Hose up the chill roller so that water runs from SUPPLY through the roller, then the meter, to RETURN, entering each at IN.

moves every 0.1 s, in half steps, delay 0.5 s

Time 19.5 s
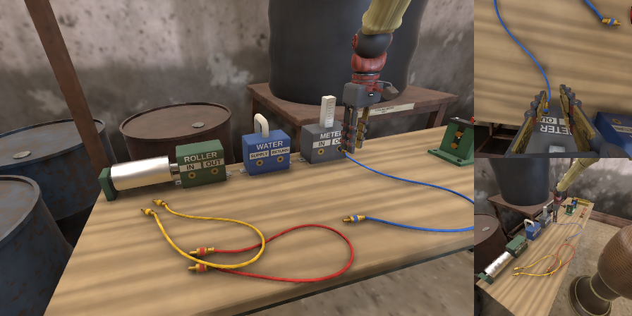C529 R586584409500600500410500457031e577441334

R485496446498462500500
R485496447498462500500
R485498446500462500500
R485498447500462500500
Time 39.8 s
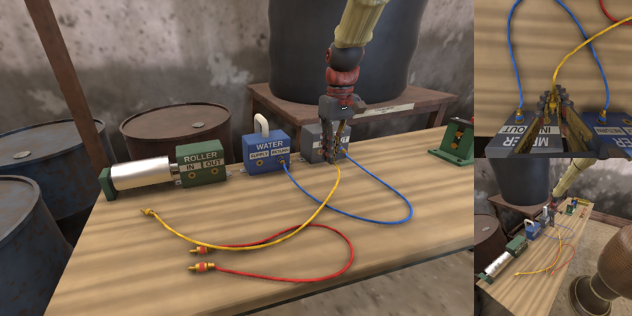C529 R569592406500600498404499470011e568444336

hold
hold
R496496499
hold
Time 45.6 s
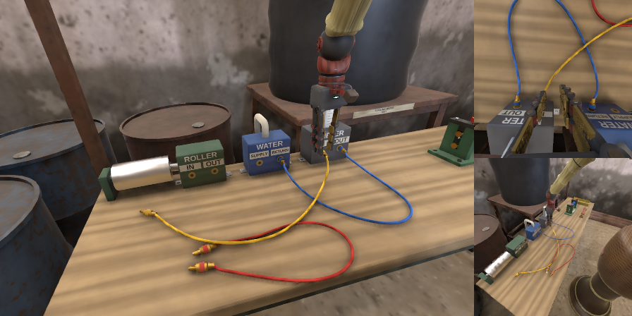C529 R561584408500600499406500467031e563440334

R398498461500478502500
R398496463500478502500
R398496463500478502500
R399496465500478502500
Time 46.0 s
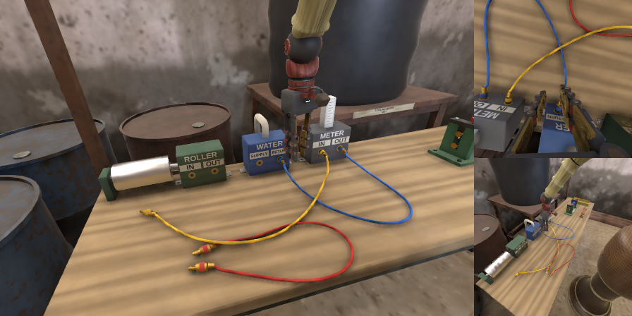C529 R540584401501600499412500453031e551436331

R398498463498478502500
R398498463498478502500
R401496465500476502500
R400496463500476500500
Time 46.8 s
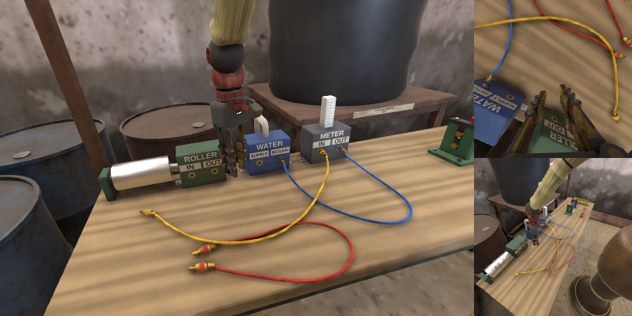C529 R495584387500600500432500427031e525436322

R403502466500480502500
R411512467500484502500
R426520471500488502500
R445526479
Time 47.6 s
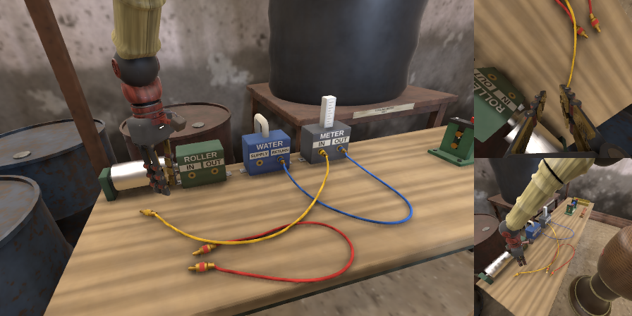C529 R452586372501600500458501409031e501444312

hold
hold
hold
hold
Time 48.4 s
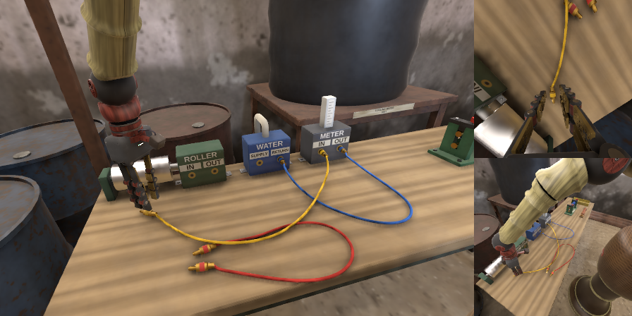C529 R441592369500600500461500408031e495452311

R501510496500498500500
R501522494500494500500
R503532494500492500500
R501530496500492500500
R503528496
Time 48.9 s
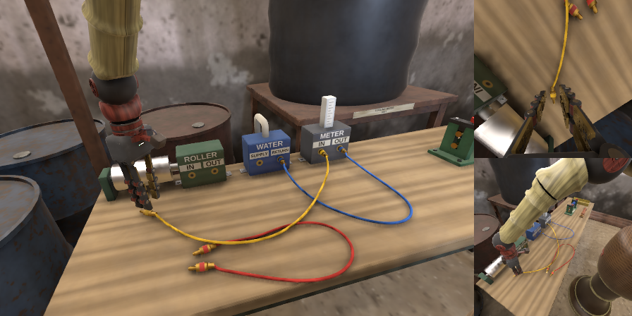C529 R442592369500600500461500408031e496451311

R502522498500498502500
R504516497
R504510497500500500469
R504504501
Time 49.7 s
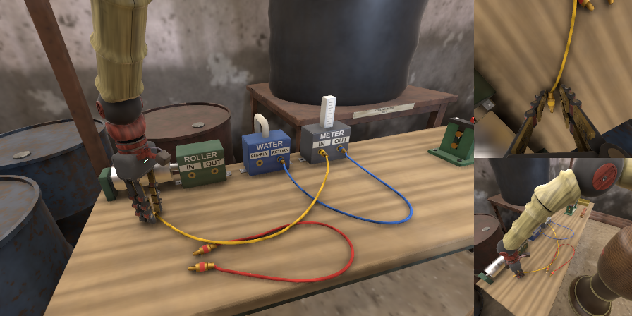C529 R442603368500600500466500406031e494459312

hold
hold
hold
hold
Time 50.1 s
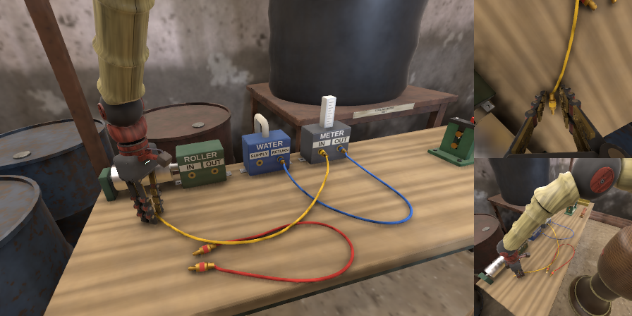C529 R442604369500600499466500406027e494461313

hold
hold
hold
R508478499
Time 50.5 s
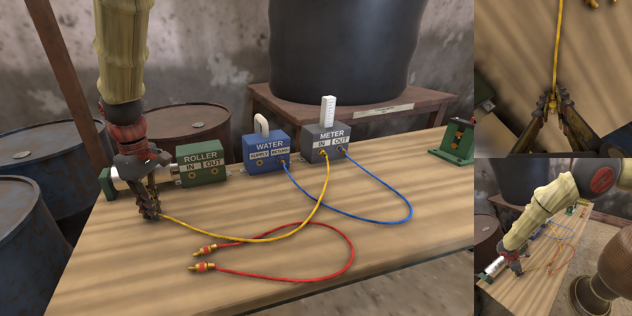C529 R442604369500600500466500406012e494461313

R512460500
R516448502500508502500
R524448501500516500500
R531448506500526498500
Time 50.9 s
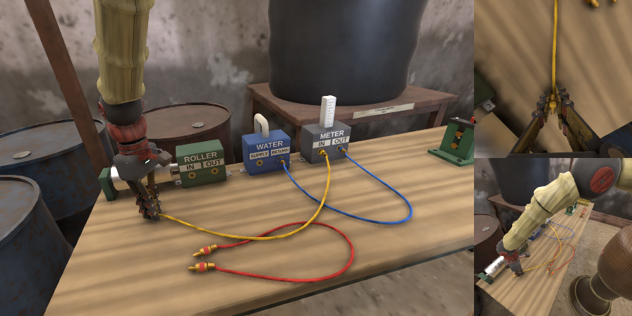C529 R442604369500600500466500406011e494461313

R538450509498532498500
R548460512498536500500
R558468515500538500500
R567480515500540500500
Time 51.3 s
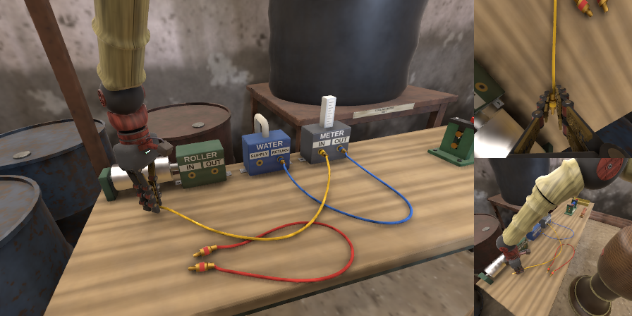C529 R444596369499600500462500407011e496455312

R566490514500540498500
R567498515500540498500
R563498520500538500500
R563504522498538500500
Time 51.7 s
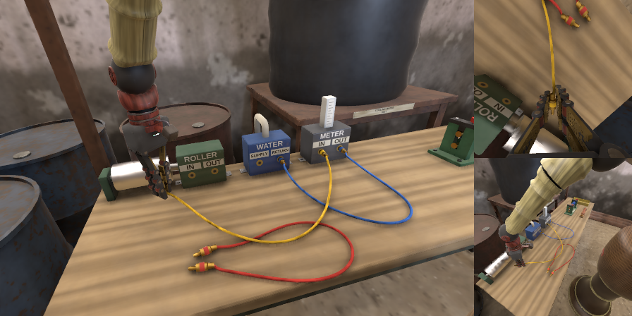C529 R453587372500600500442500419011e501446313

R562508524500538498500
R552512527500534498500
R542514527500528500500
R536518528500520500500
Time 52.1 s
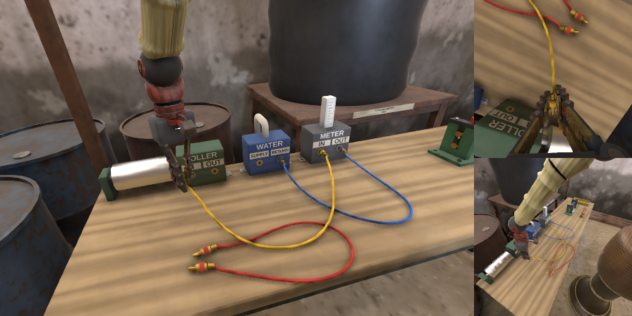C529 R466586376500600500420500440011e508441315

R534520528502512500500
R525516525502506500500
R518512518
R509502509
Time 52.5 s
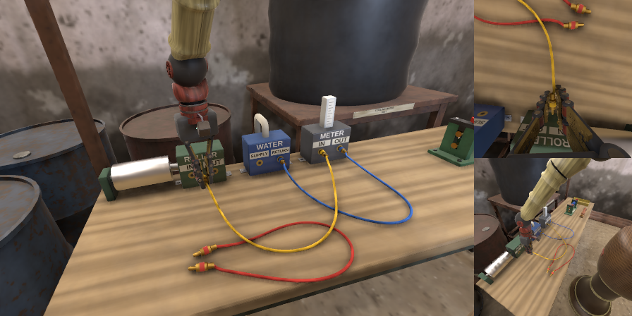C529 R478589381500600499407500462011e514442320

hold
hold
hold
R501498508
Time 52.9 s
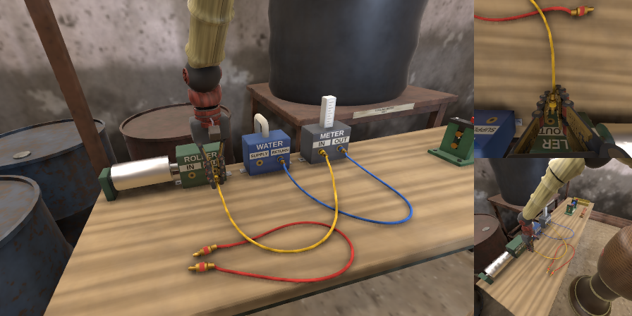C529 R484594387500600499405500470011e518446324

R500498516
R498498518
R498496518
R498496514
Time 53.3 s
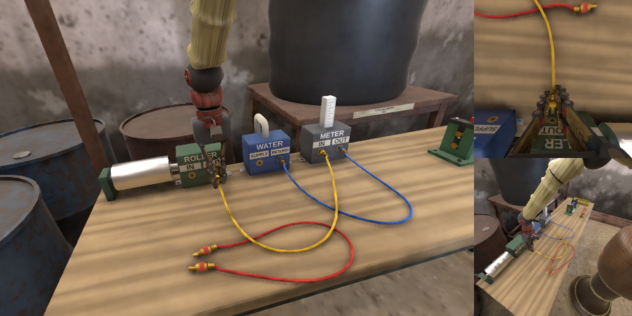C529 R484594388500600499405500470011e518447324

R498496512
R498494512502500502500
R498492514
R498492512504500501500
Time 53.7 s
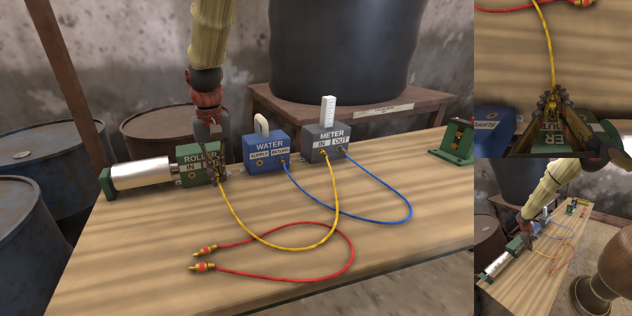C529 R484594391500600499405500470011e518449326

hold
hold
R496490515
R495490521506500503500
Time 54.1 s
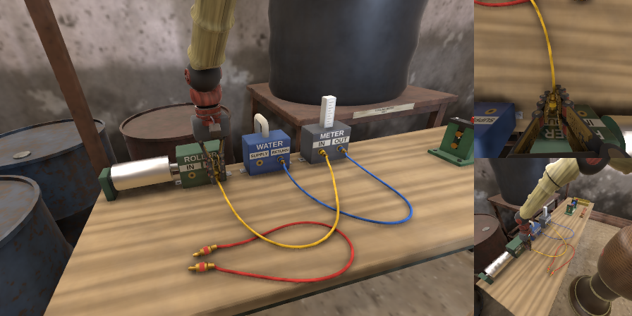C529 R483594394500600499405500470011e518451327

R495488525
R495486525508500503500
R494484531
R491482536511500505500
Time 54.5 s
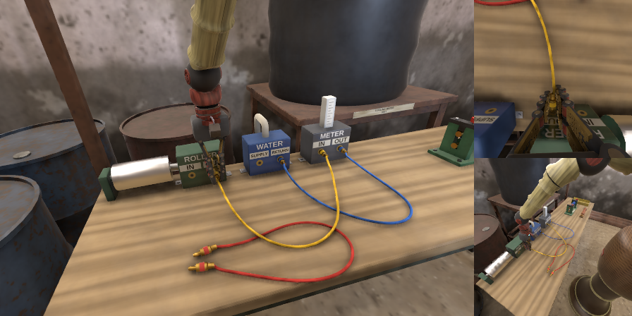C529 R483594394500600499405500470011e518452327

R489480540
R490478544513500504500
R491480539
hold
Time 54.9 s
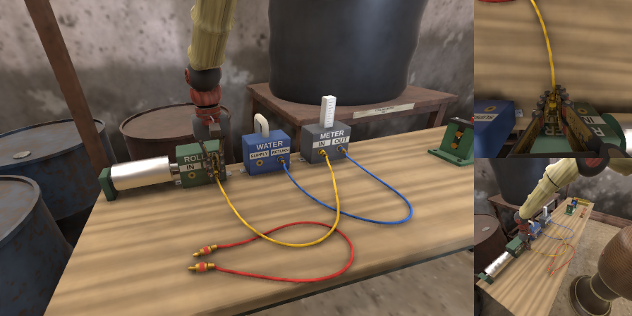C529 R482595395500600500405500470011e518453328

R493484527510500503500
R496488517506500501500
R499492506502500502500
R501494496500500500500
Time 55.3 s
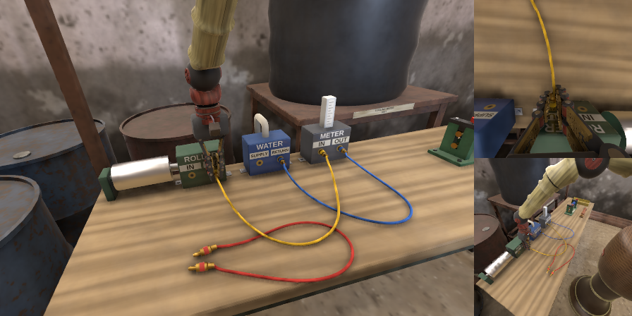C529 R482594396500600500405500470011e518454328

R503496496
R503496496
R503496496500500500500
hold
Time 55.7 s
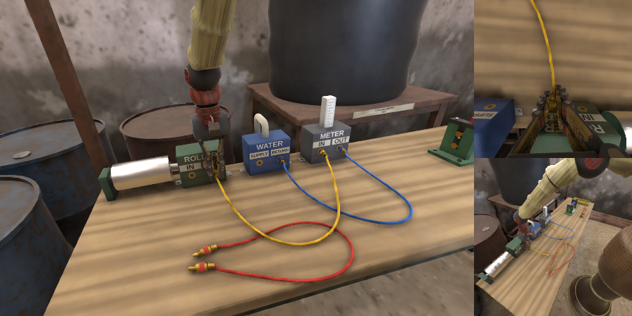C529 R482595396500600499405500470011e518454328

hold
hold
hold
R503496494500500500520
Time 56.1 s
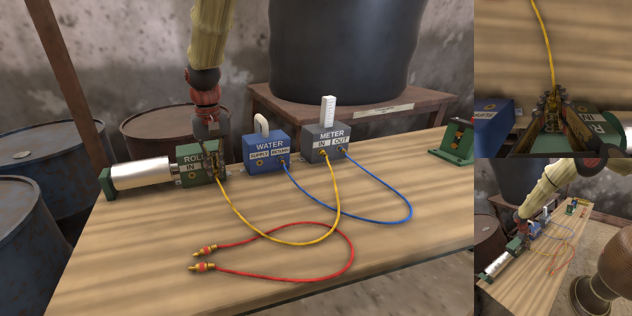C529 R482595396500600499405500470011e518453328

hold
hold
hold
hold
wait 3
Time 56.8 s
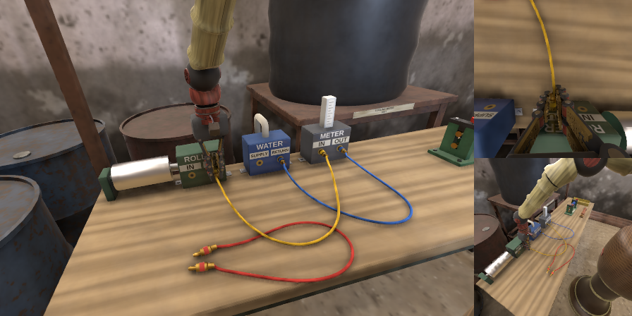C529 R482595396500600499405500470011e518453327

R503488496
R504474487
R505462479500498500500
R508460469500496500500
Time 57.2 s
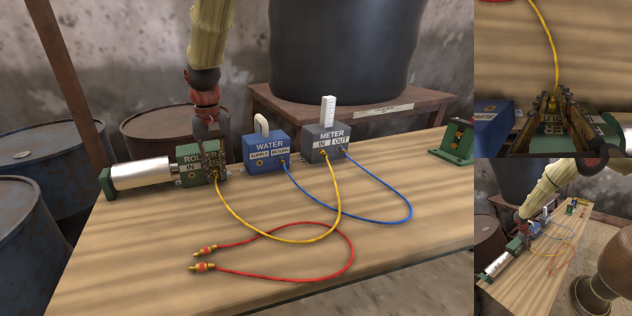C529 R482594395500600499405500470029e518452327

R508464467500490500500
R506474467500480500500
R504482467498472500500
R504484465498466500500
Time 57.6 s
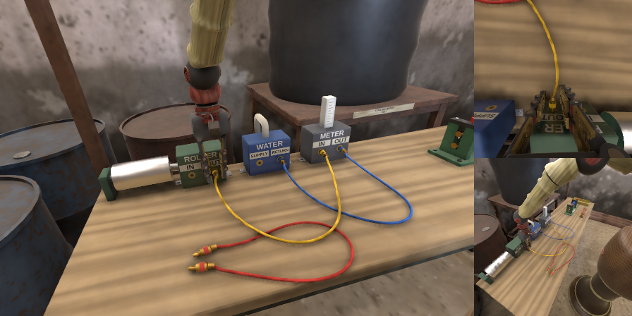C529 R482592394500600499405500470031e518448326

R503486463500464500500
R503490461500464500500
R503494459500462500500
R503494461500462500500
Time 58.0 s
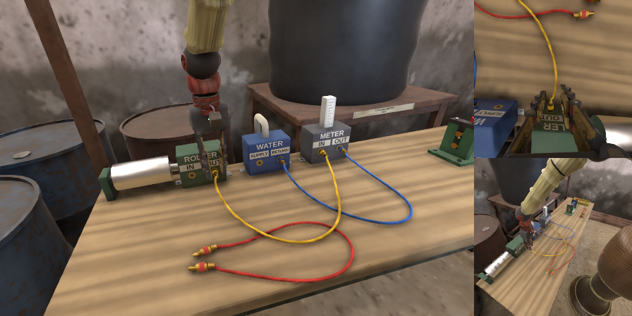C529 R483586388500600500407500462031e519442323

R505498459500464500500
R503496461500464500500
R503496461500462500500
R503496461500462500500
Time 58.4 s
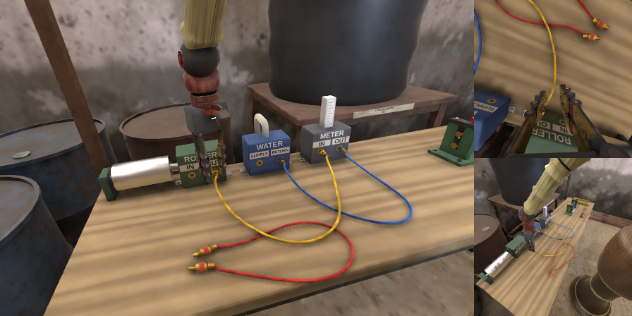C529 R483584381500600499420500440031e519436319

R503498459500464500500
R501496462500464500500
R503498459500462500500
R503496461500462500500
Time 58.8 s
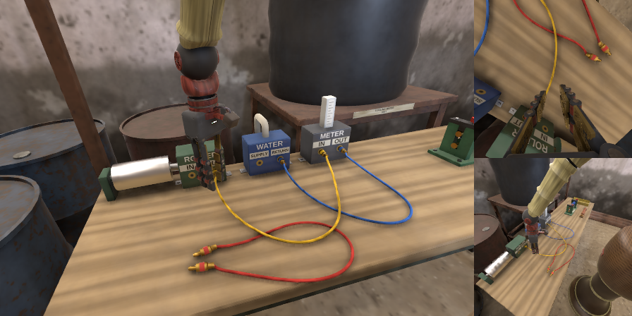C529 R484584373500600500439500420031e518433315

R503498459498464500500
R503496461498464500500
R503500461500464500500
R501502462500462500500
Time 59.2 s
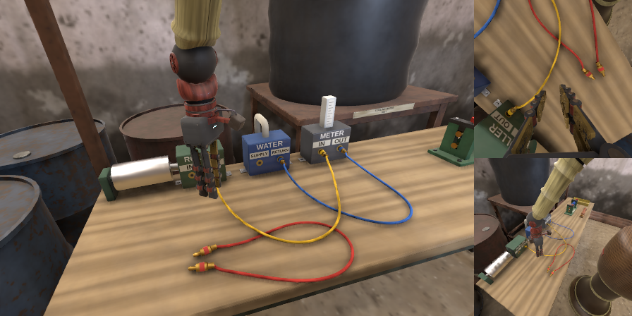C529 R483584364500600500467500406031e517429311

R503504461500462500500
R503508463500464500500
R503508463500466500500
R502510467500468502500
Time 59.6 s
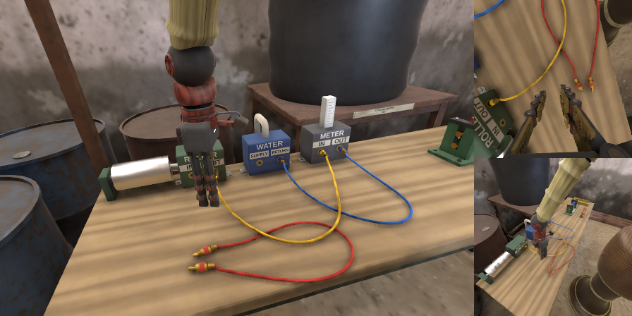C529 R484584357500600499490499400031e516427308

R502512469500474502500
R504518469498480500500
R502520471500486500500
R503518477500494500500
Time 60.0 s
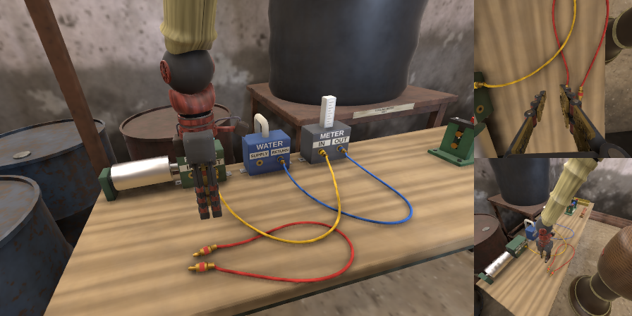C529 R484586349501600500518500402031e515426305

R502510484
R503502492
hold
hold
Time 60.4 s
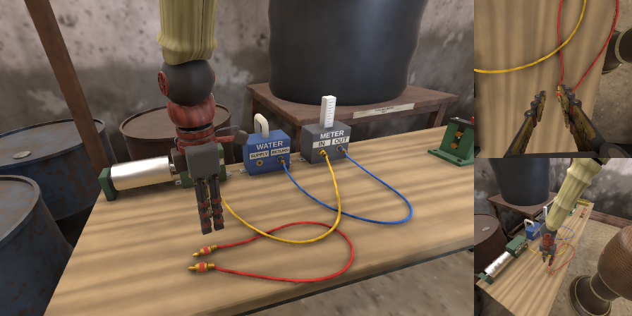C529 R484590342500600500538500408031e513427303

hold
R506508497
R507522495500498500500
R509532493
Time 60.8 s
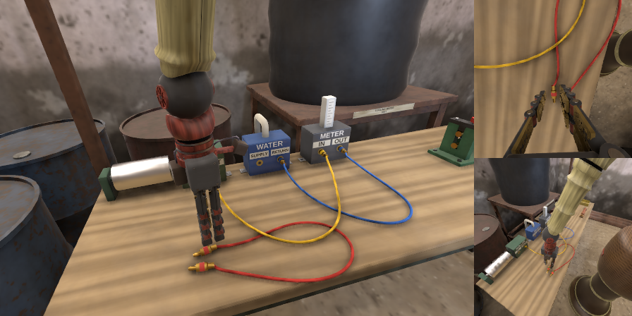C529 R483592339500600500540500408031e512428303

R506532497
R506530497
R504524497
R504516497
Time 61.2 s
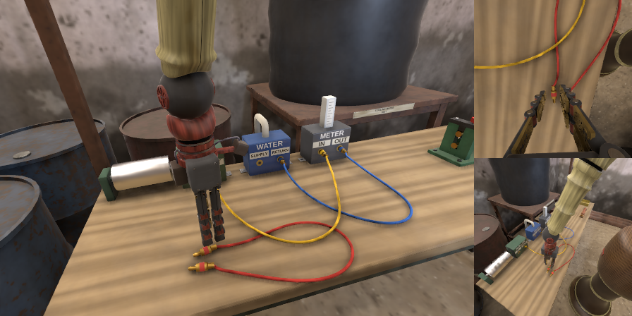C529 R484593339500600500540500408031e512429304

R502508500502498502469
R500502500
R502500500500500500500
hold
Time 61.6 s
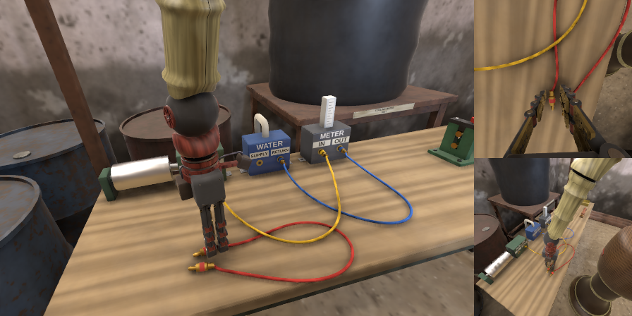C529 R485601338500600499540499409031e510436306

R502496500
hold
hold
hold
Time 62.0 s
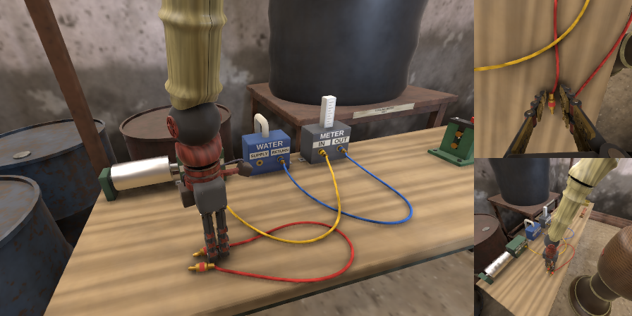C529 R485604338500600500541500409031e510437307

R504480501
R509464507
R511452511500506500500
R512450513500516500500
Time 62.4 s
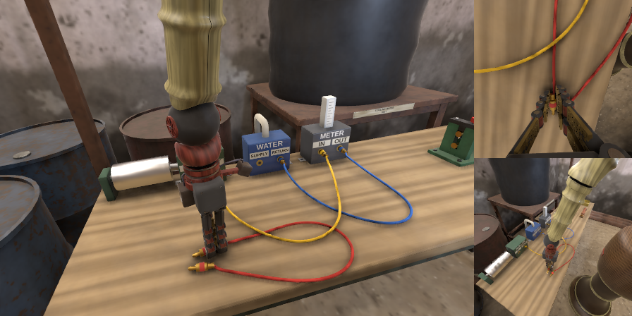C529 R485604339500600500541500409012e510437307

R514452516500524500500
R517456522500530500500
R521464525500536500500
R524470529500538500500
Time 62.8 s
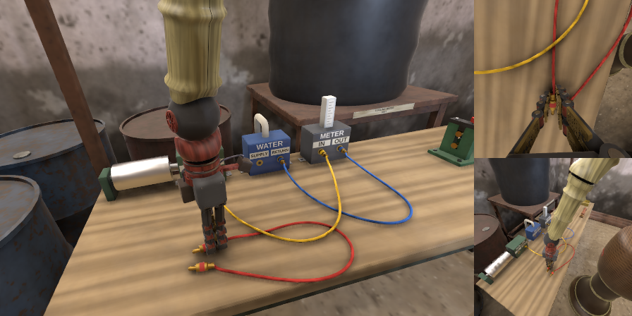C529 R485600339500600500541500409011e511434306

R528476533500536500500
R529482537500536500500
R529490537500536498500
R529494539500538500500
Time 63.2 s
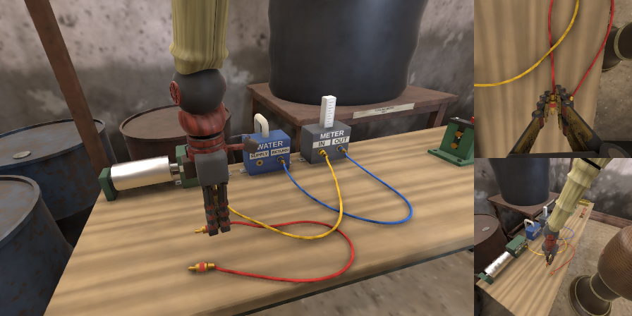C529 R488590344500600500522500403011e517426305

R529496539500538500500
R531496536500536500500
R531496536502536500500
R529496539502536500500
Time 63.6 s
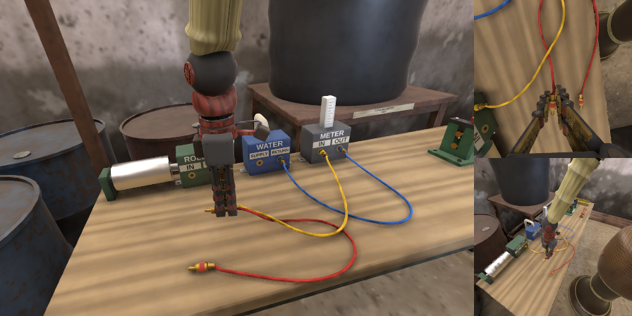C529 R493586350500600500499500400011e521425307

R531496538500538500500
R531496536500538500500
R531496538500536500500
R531496536500536498500
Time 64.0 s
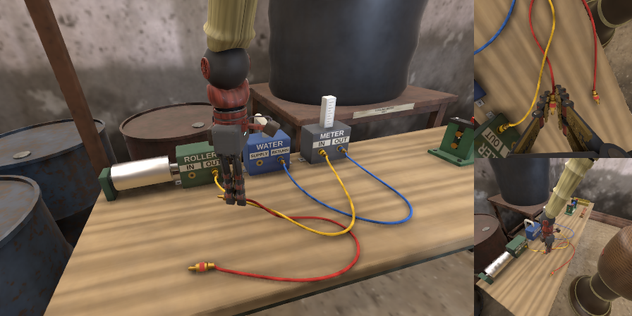C529 R500586359500600499468499405011e526426313

R529498539500536500500
R527500539502536500500
R527502539502538500500
R525504539500538500500
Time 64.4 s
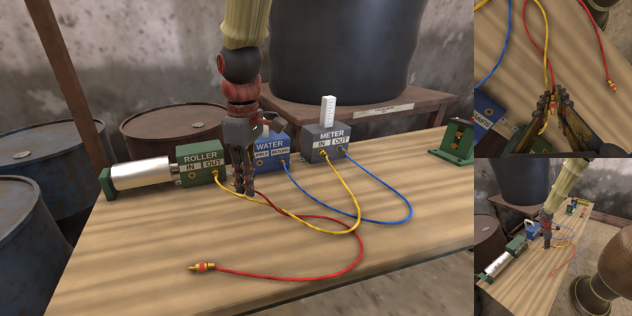C529 R505586367500600499446499416011e529428316

R523508539500536500500
R519508540502534500500
R519510538502532500500
R517512538500528500500
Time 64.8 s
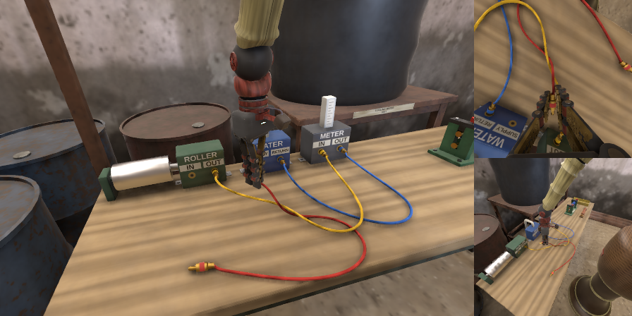C529 R511586375500600499426500433011e533430320

R515514540500520500500
R513518541502510500500
R512514533502504500500
R509508521
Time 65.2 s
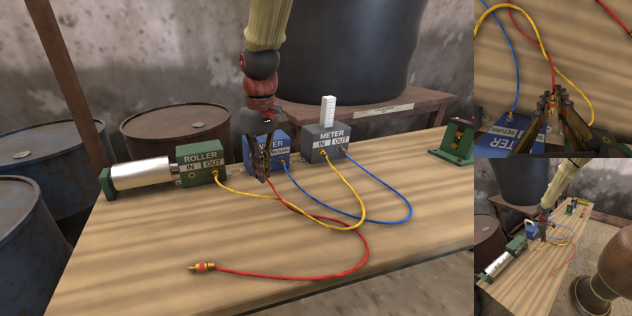C529 R515589384500600499410500456011e536435324

R505500509
hold
hold
R499496508500500502500
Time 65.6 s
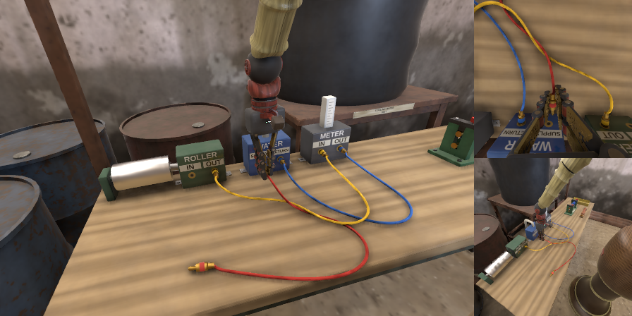C529 R518593393501600499405500470011e538442329

R496498519
R497498521
R498498516
R500496514
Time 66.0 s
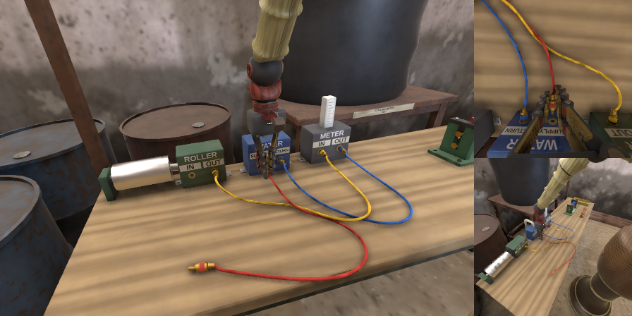C529 R519594396501600499405500470011e538444331

R500494512
R498494512502500502500
R498492514504500501500
R498492514
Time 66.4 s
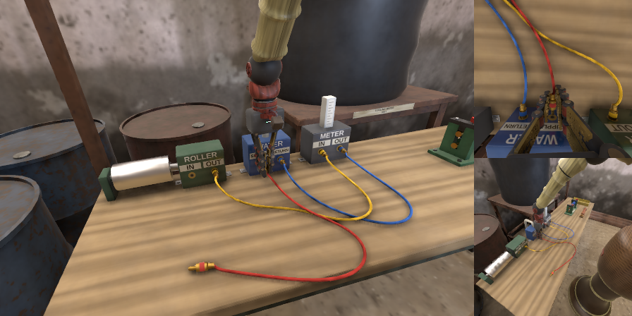C529 R519595400500600499404500470011e538447332

hold
hold
hold
hold
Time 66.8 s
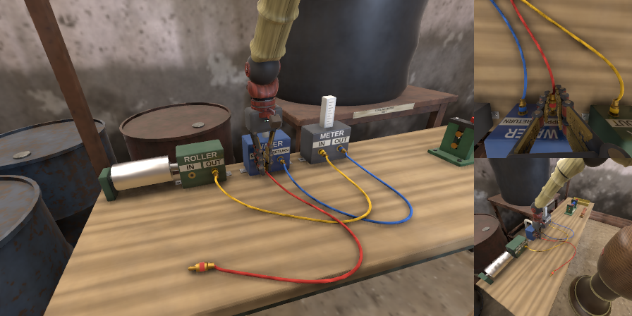C529 R518594402500600499404500470011e538448333

R499490510504500501500
R496488517
R495488523506500501500
R496486529508500503500
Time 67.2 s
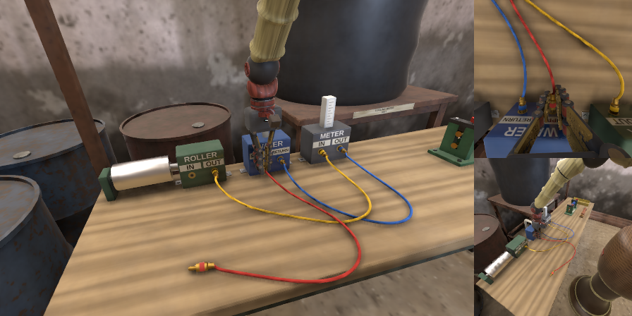C529 R518594403500600499405500470011e538449333

R494484533510500503500
R493482537510500503500
R492480543512500502500
R490480548515500504500
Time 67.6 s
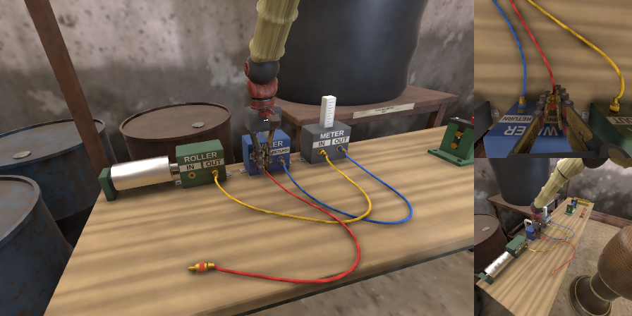C529 R517594403500600499405500470011e538449333

hold
hold
R494482531508502503500
R497486521506502501500
